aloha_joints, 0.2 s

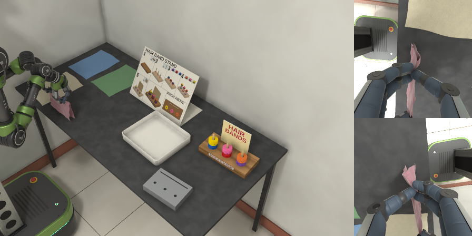R joints -27 -12 131 -20 -83 -153, 396 -99 932, 0 0 -100, -100 7 0, 0, tips 0 -4 141, 12 7 145, -12 7 144. L joints -38 -7 126 -23 -86 -147, 396 30 933, 0 0 -100, 100 0 0, 0, tips 0 5 141, 12 -8 144, -12 -7 144. Torso joints 658. Base. Camera -278 -1570 2214, 53 50 -69, 69 -73 0
[-0.663, -0.118, 2.196, -0.409, -1.505, -2.571, 0.00, 0.000, 0.005, 0.141, 0.012, -0.008, 0.144, -0.012, -0.007, 0.144, -0.477, -0.213, 2.280, -0.341, -1.456, -2.664, 0.00, 0.000, -0.004, 0.141, 0.012, 0.007, 0.145, -0.012, 0.007, 0.144, 0.658, 0.000, 0.000, 0.000]

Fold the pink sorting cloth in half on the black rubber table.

[-0.618, -0.086, 2.108, -0.373, -1.460, -2.589, 0.00, 0.000, -0.005, 0.136, 0.012, 0.002, 0.140, -0.012, 0.001, 0.140, -0.429, -0.167, 2.188, -0.298, -1.426, -2.689, 0.00, 0.000, 0.006, 0.136, 0.012, -0.002, 0.140, -0.012, -0.003, 0.140, 0.658, 0.000, 0.000, 0.000]
